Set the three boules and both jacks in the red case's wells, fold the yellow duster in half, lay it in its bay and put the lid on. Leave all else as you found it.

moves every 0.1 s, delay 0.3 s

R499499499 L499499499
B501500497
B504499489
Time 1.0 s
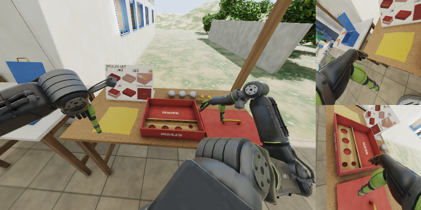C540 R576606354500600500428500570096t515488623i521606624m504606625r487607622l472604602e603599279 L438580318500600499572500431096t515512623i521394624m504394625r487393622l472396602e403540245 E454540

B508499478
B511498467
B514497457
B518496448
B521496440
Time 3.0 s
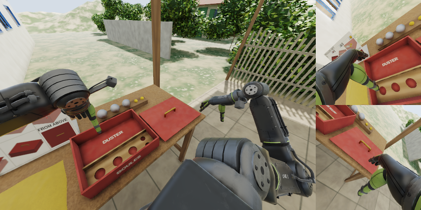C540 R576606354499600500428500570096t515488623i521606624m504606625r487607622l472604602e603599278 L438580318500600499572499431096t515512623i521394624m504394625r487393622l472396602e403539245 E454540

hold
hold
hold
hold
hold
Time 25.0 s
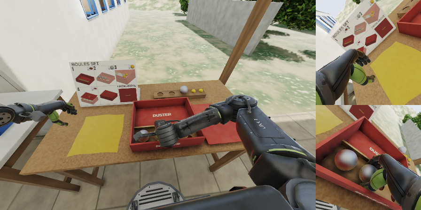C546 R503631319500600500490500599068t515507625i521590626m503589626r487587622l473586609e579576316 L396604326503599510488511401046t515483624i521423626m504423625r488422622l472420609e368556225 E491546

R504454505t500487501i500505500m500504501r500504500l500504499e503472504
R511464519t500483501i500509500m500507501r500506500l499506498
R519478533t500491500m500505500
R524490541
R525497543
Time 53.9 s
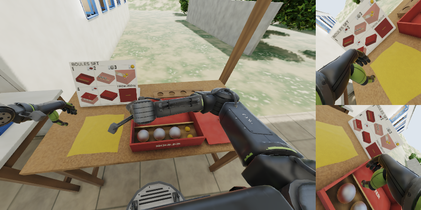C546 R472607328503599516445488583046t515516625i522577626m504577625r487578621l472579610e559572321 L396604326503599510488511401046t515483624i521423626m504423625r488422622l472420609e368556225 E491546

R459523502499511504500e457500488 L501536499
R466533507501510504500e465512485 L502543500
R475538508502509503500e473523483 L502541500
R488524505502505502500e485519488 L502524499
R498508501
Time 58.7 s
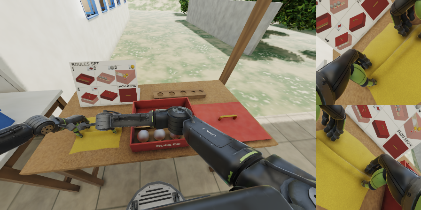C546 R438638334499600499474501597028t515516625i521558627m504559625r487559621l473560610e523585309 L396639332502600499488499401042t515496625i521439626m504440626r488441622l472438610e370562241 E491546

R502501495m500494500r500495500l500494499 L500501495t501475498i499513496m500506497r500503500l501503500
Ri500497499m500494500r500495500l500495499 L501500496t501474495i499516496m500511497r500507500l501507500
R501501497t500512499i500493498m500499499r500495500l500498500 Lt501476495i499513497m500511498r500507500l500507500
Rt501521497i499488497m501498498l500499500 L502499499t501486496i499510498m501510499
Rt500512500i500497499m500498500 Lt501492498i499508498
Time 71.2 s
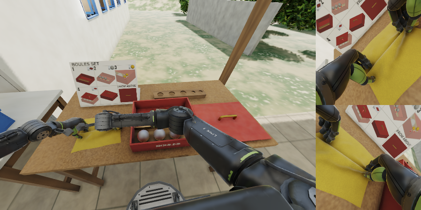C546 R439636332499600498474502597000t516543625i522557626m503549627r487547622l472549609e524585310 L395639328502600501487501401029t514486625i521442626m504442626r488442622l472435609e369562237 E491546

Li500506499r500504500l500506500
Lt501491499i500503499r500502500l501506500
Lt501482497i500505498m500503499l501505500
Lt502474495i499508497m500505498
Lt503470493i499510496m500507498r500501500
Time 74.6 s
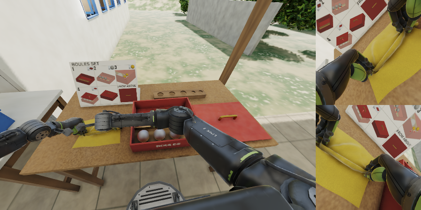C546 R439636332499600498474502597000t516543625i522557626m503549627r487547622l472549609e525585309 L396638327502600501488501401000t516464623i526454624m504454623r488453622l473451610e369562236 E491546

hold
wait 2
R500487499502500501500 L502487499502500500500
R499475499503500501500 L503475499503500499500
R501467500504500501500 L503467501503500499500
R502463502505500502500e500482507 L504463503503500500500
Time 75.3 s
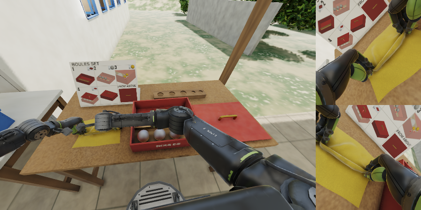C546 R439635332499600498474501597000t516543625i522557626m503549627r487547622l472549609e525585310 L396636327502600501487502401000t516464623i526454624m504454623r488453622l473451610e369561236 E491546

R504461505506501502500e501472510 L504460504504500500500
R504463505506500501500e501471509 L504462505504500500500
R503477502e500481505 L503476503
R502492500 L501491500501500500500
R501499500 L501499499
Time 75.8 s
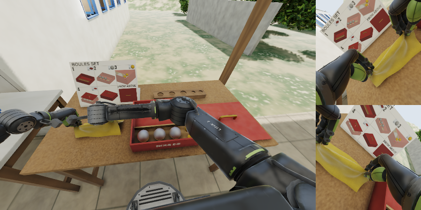C546 R439617334496600508475491596000t516543625i522557626m503549627r487547622l472549609e525576313 L397617329503600509488509401000t516464623i526454624m504453623r488453622l473451610e369558231 E491546

hold
hold
hold
hold
hold
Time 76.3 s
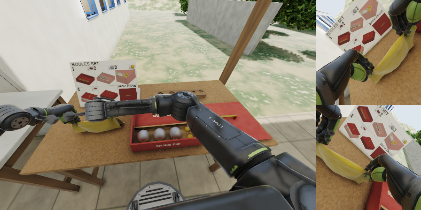C546 R440613335496599509474490596000t516543625i522557626m503549627r487547622l472549609e526571315 L397614330503599510488510401000t516464623i526454624m504453623r488453622l473451610e369557230 E491546

hold
hold
hold
hold
hold
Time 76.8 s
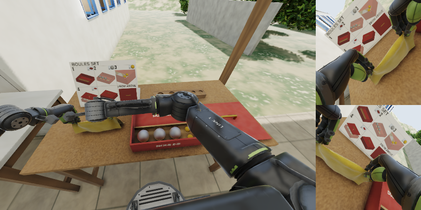C546 R440613335496599509474490596000t516543625i522557626m503549627r487547622l472549609e526571315 L397614330503599510488510401000t516464623i526454624m504453623r488453622l473451610e368557230 E491546

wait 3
R504479506500500501500e502484504 L504479506
R508459514e506465508 L508459514
R510451517e506457507 L510452517
R511453516e507455504 L511454516e500492511
R516457516e513460504 L516457516e504491524
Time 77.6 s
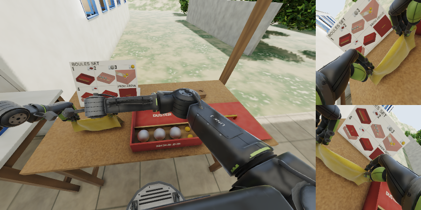C546 R441607337496599510474490596000t516543625i522557626m503549627r487547622l472549609e527568316 L398608332503599510488511401000t516464623i526454624m504453623r488453622l473451610e369557231 E491546

R525463516e521473505 L525463516
R537474516e534487508 L538474516
R548489515e544498509 L547488516500499500500
R552497514e547503507 L552496515
R552500513e547509504 L553499513
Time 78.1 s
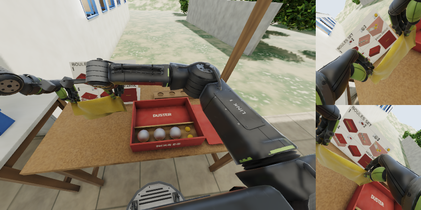C546 R450585346496599510474489596000t516543625i522557626m503549627r487547622l472549609e535547319 L408586341503599510488510401000t516464623i526454624m504453623r488453622l473451610e371552243 E491546

R552499512500499500500 L552499512501499500500
R552499512 L552499512
R552499512 L552498513
R552499513 L552499513
R553499513499499500500e546502487 L552499513500499500500e532494537
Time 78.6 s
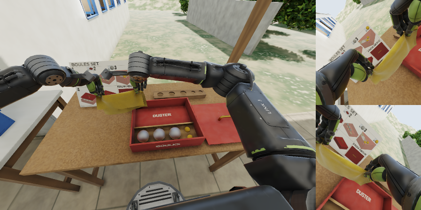C546 R478584354495599510473489596000t516543625i522557626m503549627r487547622l472549609e561549322 L435585349503599510489510401000t516463623i526454624m504453623r488453622l473451610e377548263 E491546

R553500512 L552499513e536492536
R552499512500499500500 L552498513e537495533
R551499513 L552499512e540496531
R550504514 L550505514501499500500
R545511515 L545511515
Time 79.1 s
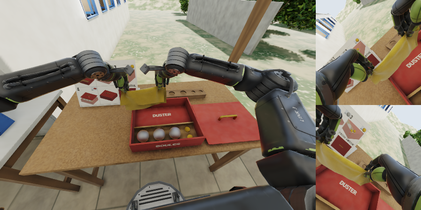C546 R506584361495599509472490595000t516543625i522557626m503549627r487547622l472549609e587551315 L463584357502599510490510401000t516463623i526454624m504453623r488453622l473451610e394545284 E491546

R531523515500499499500 L530523515
R515533514 L514533514
R503539512 L503539513e510520506
R499539509 L498539509e505519503
R499535500 L499535500
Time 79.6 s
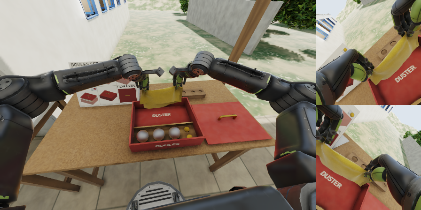C546 R528591370495599509471490595000t516543625i522557626m503549627r487547622l472549609e604556305 L485592366502599510491510401000t516463623i526454624m504453623r488453622l473451610e413547298 E491546

R501530490 L501530491
R502523483e506506494 L501523484
R501520479e507505493 L501520479
R501518478 L501518477
R501518478 L501518478
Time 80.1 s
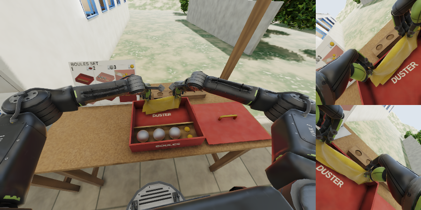C546 R529611371495599509471490595000t516543625i522557626m503549627r487547622l472549609e605565303 L486611367502599511491511401000t516463623i526454624m504453623r488453622l473451610e417557299 E491546

R501516479 L501516479
R501515479 L501515480
R501515480 L501515481499500499500
R501515481 L501515481e499509498
R501514483 L501514483500500500500e500506499
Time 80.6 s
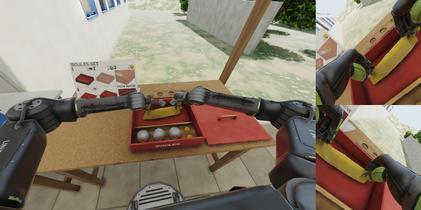C546 R530621360495599510471489595000t516543625i522557626m503549627r487547622l472549609e609569299 L487622355502599511491511401000t516463623i526454624m504453623r488453622l473451610e413564297 E491546

R501513485 L501514485
R501513488 L501514487
R500512489 L500512490
R499507493 L499507494
L499501497
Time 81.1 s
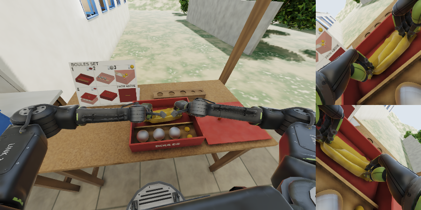C546 R531630351495599510471489595000t516543625i522557626m503549627r487547622l472549609e612572295 L488630347503599510491511401000t516463623i526454624m504453623r488453622l473451610e412569296 E491546

R499499499
L500499499
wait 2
L498499499
R498498498 L497499499
hold
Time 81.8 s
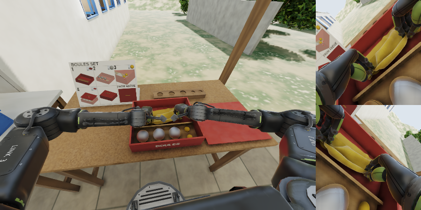C546 R531633349495599510471489595000t516543625i522557626m503549627r487547622l472549609e612574294 L488633345502599510491510401000t516463623i526454624m504453623r488453622l473451610e412571296 E491546

hold
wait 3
Rt501522491i498487495m501493496r500501500l500502500 Lt501484494i494508496m500501499r499499500l499499500
Rt500508496i498495498m501502498r500508501l499507501 Lt500493498i495500499m500493501r499492501l499495500
Rt499492499i499504499m501512500r500513501l500515501 Lt500504501i497488501m500487502r500488500l500487500
Rt499486499i499507499m501510498r500514500l501512500 Lt501509502i500488500m500486501r500484501l500484501
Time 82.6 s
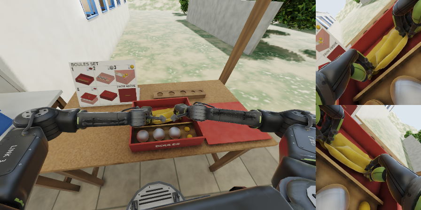C546 R531633349495599510471489595000t516543625i522557626m503549627r487547622l472549609e612574294 L488633345502599510491510401000t516463623i526453624m504453623r488453622l473451610e412571295 E491546

Rt499484499i500507499m501513499r501510499l501509499 Lt501511502i499485500m500488501r500489500l500491500
Rt500491500i500505500m500507500r500506499l500505499 Lt500506501i499491500m500494501l501494499
Ri500501500r500503500 Lt500502500i499496500
Rt500500501l500502500
R499493500 L499493500
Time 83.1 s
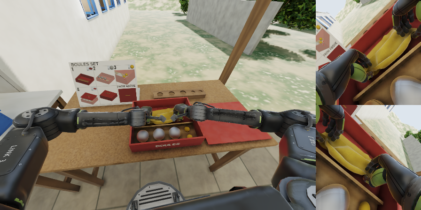C546 R531633349495599510471489595019t515530624i521564625m504563625r488563622l472565609e612574294 L488633345502599510491510401020t515471624i521437625m504436625r487435622l472435610e412571295 E491546

R499482502 L499482501
R499467503 L499467502e499480503
R499454501 L499454501e497471503
R508451499499500500500t500496500i500505500m500504500r500505500l500505500 L492450497500502500500
R523459496498500499500e516475486 L479455492499505501500
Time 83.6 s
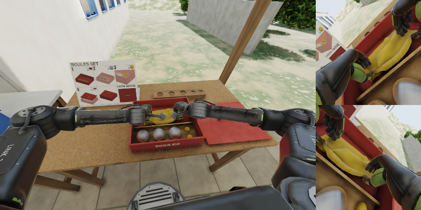C546 R531627349495599510471489595022t515529625i521565625m504565625r487565622l472567609e612573295 L488628345503599510491510401022t515471624i521435625m504435626r487435622l473433609e411570296 E491546

R537473494497501498500 L464466489499508501500
R547488492497501498500 L454478487498511501500
R551497492496501499500 L449486485498513501500
R553500492496501499500 L448488484498514501500
R554501494497501498500 L449488482498514501500t500513501i500487501m500487500r501489500l500488500e461489451
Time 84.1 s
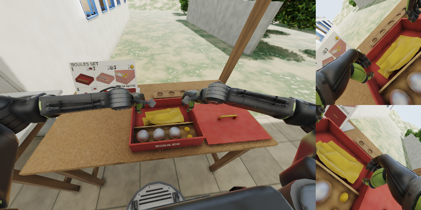C546 R543608348497600507472493596030t515525625i521569625m504569625r487570622l472572609e619561289 L477606342502600509482509402022t515471624i521435625m504435626r487435622l473432609e401555291 E491546

R554502497497501498500 L450489480498515502500t500515501i500485501m500485500
R554504499 L451490477497517502500t500512500i500488500r500489500l500490500
R554507501499500499500 L454491475497518502500r500493500l500494500
R554509502 L457491474497519502500
R553509503 L460492474497519502500
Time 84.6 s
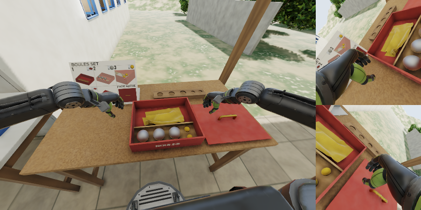C546 R573609346499600501473499596030t515525625i521570625m504569625r487570622l472572609e631557267 L449600333502600505456505410046t515483625i521422626m504422626r488425622l473422609e378551266 E491546

R553510504 L470494479498515501500
R554510505 L486497490
R542507503 L497500498
R519503501 L500500500499500501500
R503500500
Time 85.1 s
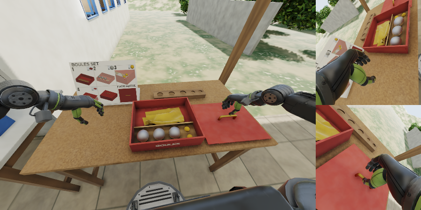C546 R602614348499600500473500596030t515525625i521570625m504569625r487570622l472572609e634554255 L429596321501600501431501428052t515486624i521420626m504420626r488419622l473417609e369552243 E491546

hold
hold
hold
L518503509502493503500t500492500i500506500m500506500r500506500l500506500
L538506519503487506500t500486500i500512500m500513500r500512500l500512500
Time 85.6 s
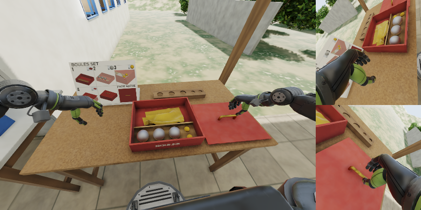C546 R610616349499600500473500596030t515525625i521570625m504569625r487570622l472572609e634554253 L429596320500600500430500428052t515486624i521420626m504420626r488419622l473417609e369552243 E491546

L546507522504485507500i500512500m500513500r500512500l500511500e520488553
L546507522504484508500t500498500i500502500m500501500e525488556
L545507522504484508500t501491498i500505499m500502499r500505499l500505500e534492560
L545508522505484507500t500499499i500502499m500502499e541494559
L544508521505484507500t500492498i500507499m500506499r500502500
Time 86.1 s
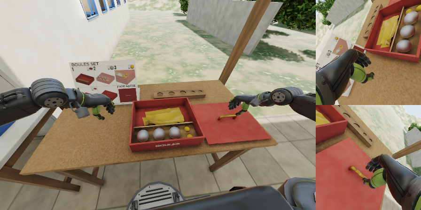C546 R610616349500600500473500596030t515525625i521570625m504569625r487570622l472572609e634554253 L444599328491600503445497416027t515474624i521431626m504433626r488431622l473429609e374549257 E491546

L544511520504485507500t501487496i500509498m500506498
L541520519504486506500t502482494i500510497m500506498
L536528516504488506500t500505502i500498501m500499501
L525533511503492504500t499503502i500499501m500500501
L514535506502495502500t498513504i500494502m500497501e527519514
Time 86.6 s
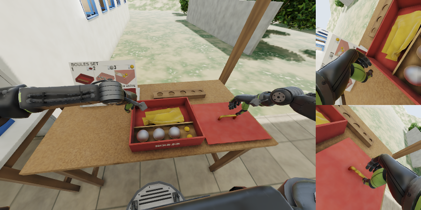C546 R610616349500600500473500596030t515525625i521570625m504569625r487570622l472572609e633554253 L468605341476597505473498404008t516462621i521440624m504437624r488435622l473433609e397547288 E491546

L505534501m500498501e516516507
L501529499e508516503
L499517499
L499504499501500500500
hold
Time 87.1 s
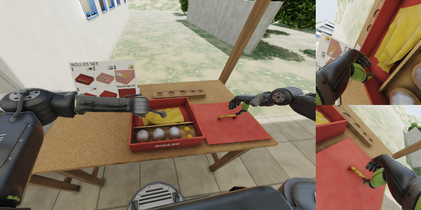C546 R610616349500600500473500596030t515525625i521570625m504569625r487570622l472572609e633553252 L477623345469595505484500401019t515470624i521436625m504436625r488435622l473433609e416556299 E491546

hold
hold
R499499499 L499508500
L498517501
L498519500
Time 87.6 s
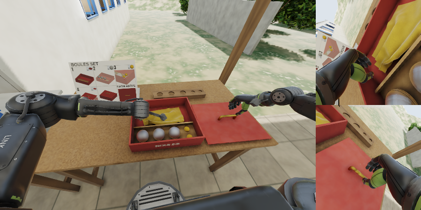C546 R610616349500600500473500596030t515525625i521570625m504569625r487570622l472572609e633554253 L477626345469595505484500401021t515471624i521436625m504435625r488435622l473433609e416559300 E491546

L499515499
L499512499
L499510499
L499505499
hold
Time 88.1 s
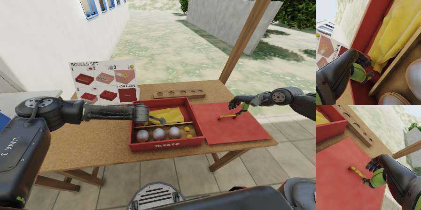C546 R610616349500600500473500596030t515525625i521570625m504569625r487570622l472572609e633554253 L477634346469595505484500401021t515471624i521436625m504435625r488435622l473433609e417563299 E491546

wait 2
L499502499i501498501
L499502502
L498501506
L498501508i501495502
L498501509i501493503
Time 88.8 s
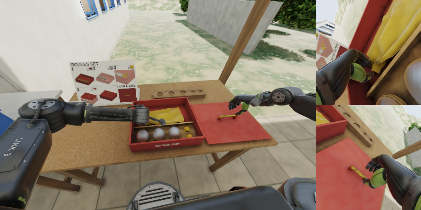C546 R610616349500600500473500596030t515525625i521570625m504569625r487570622l472572609e633554253 L477636347469595506484501401020t515471624i521438625m504435625r488435622l473433609e417565300 E491546

L498501509i500492503
L498502510i500490503e505498502
L498502510i500488502
L497502510i501487502
L497502510i501487502
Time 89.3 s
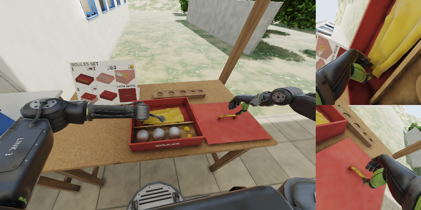C546 R610616349500600500473500596030t515525625i521570625m504569625r487570622l472572609e633554253 L477636351470595505484501401018t515471624i521441625m504435625r488435622l473433609e418565300 E491546

L498502509i501487502
L498502505
Li501488502
hold
hold
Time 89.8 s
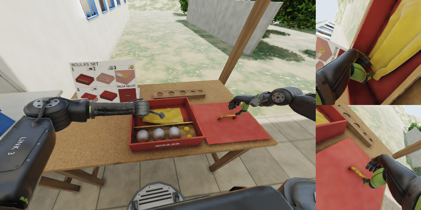C546 R610616349500600500473500596030t515525625i521570625m504569625r487570622l472572609e633554253 L477636357470595506484501401020t515471624i521437625m504435625r488435622l473433609e420565301 E491546

L497495500i501488503
L496488500
L498479498i500499500
L500475495i499509498
L499483495i499509498
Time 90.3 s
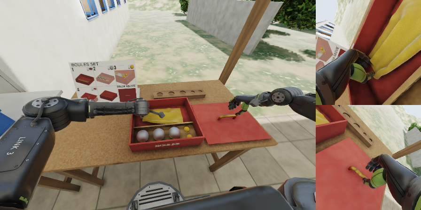C546 R610616349500600500473500596030t515525625i521570625m504569625r487570622l472572609e633554253 L476635356469595505484500401026t515471624i522426627m504435625r488435622l473433609e420565300 E491546

L499493498i500506499
hold
Li500501500
hold
hold
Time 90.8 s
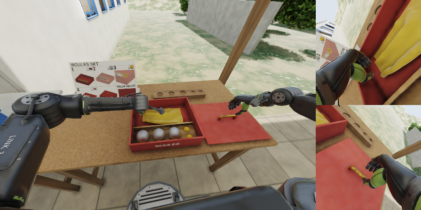C546 R610616349500600500473500596030t515525625i521570625m504569625r487570622l472572609e633554253 L476627355469595505484500401022t515471624i521434626m504435625r488435622l473433609e418560300 E491546

L499476496e498484500
Re499500501 L497454493t500506501i500494500m500494500r500493500l500493500e494471498
L492447490499502499500t500515501i500485500m500485500r500486500l501487500e485469493
L485453486498506497500m500486500r500486500l500488500e476474487
L474465483498510494500l500492500
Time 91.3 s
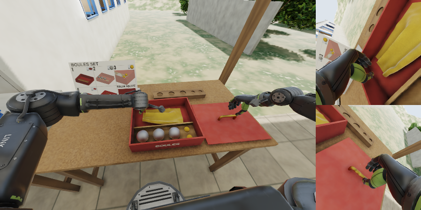C546 R610616349500600500473500596030t515525625i521570625m504569625r487570622l472572609e633554252 L476621355470595505484501401022t515471624i521435626m504435625r488435622l473432609e417558300 E491546

L465480481497513492500
L460488479497515492500
L459489477497516492500
L459490473496516492500
L458492470496516492500
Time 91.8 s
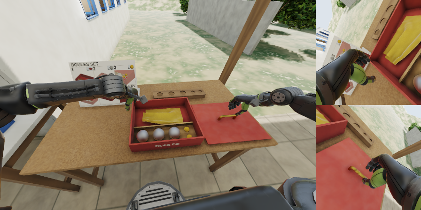C546 R610616349500600500473500596030t515525625i521570625m504569625r487570622l472572609e633554253 L464602346480598506468499405051t515486625i521420626m504420626r488419622l473418610e399547289 E491546

L457493468496515494500
L457494467496514495500
L457495466496513495500
L461496468496512496500
L476498479497507498500
